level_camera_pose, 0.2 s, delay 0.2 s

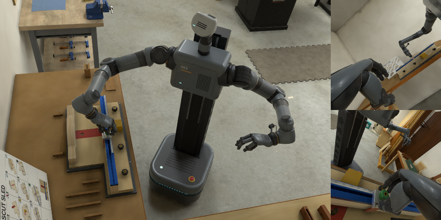R -195 1310 1078, 2 100 -2, 99 -2 -13, 32, tips 17 23 123, 26 72 124, 6 70 124, -14 43 57. L 479 1248 967, -65 74 -15, 72 67 17, 49, tips 17 -14 123, 27 -79 124, 6 -79 124, -13 -40 67. Base. Camera 1454, 6 72 69, 100 -8 0
R451828519502600498599498487032t500500500i500500500m500500500r500500500 L620812492435574485572567517049t500500500i500500500m500500500r500500500 B500500500

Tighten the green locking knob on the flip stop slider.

R451827519502600499595498530035t500498500m500502500r500498509 Li500501500
